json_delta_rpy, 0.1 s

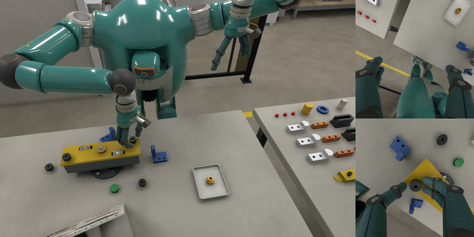R 419 -92 954, -1 0 -100, 73 -69 0, 33, tips 0 -25 146, 12 24 146, -12 24 146. L 300 270 1152, 1 0 -100, 42 -91 1, 126, tips 0 75 145, 12 -74 147, -12 -74 147. Base. Camera 939 -50 1548, -69 15 -70, 20 98 2

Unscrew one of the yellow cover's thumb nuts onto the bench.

{"right": {"position": {"x": 0.6, "y": 0.5, "z": -0.3}, "rotation": {"roll": 0.0, "pitch": -0.2, "yaw": -12.2}}}
